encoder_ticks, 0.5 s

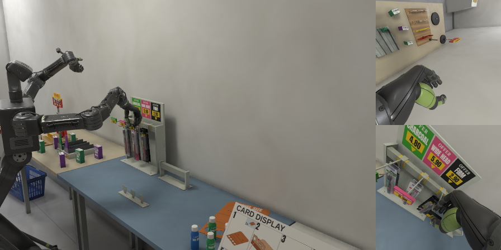R joints 93 25 -76 79 67 -75 37, 619 -78 328, 1 -1 -100, 96 28 1, 21, tips 15 29 124, 21 65 125, 4 64 125, -12 64 122, -27 67 109. L joints 135 62 -96 97 40 -115 -151, 458 533 647, 71 69 15, 30 -48 83, 28, tips 15 -25 124, 21 -68 125, 4 -68 125, -13 -69 121, -27 -70 110. Torso joints 446. Base. Camera -7 -2064 863, 43 86 -26, 89 -45 -1
3108,2338,1183,2943,2813,1191,2465,21,15,29,124,21,65,125,4,64,125,-12,64,122,-27,67,109,3584,2750,961,3146,2499,741,335,28,15,-25,124,21,-68,125,4,-68,125,-13,-69,121,-27,-70,110,446,0,0,2048

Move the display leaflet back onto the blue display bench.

3159,2355,1188,2915,2859,1160,2413,20,15,29,125,21,65,125,4,65,125,-12,65,122,-27,67,109,3585,2748,962,3144,2499,740,333,28,15,-25,124,21,-69,125,4,-68,125,-13,-69,121,-27,-71,110,444,0,0,2048
